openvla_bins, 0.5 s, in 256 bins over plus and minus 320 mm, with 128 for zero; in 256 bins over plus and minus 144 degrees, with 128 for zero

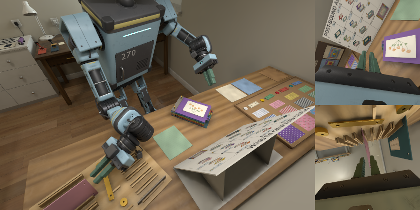R -199 232 480, -68 71 -19, 67 49 -56, 16. L 259 -108 707, 26 94 -22, -49 32 81, 10. Base. Camera 600, -3 -73 -69

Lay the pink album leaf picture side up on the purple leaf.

121 135 126 128 128 128 0 128 128 128 128 128 128 24 128 128 128
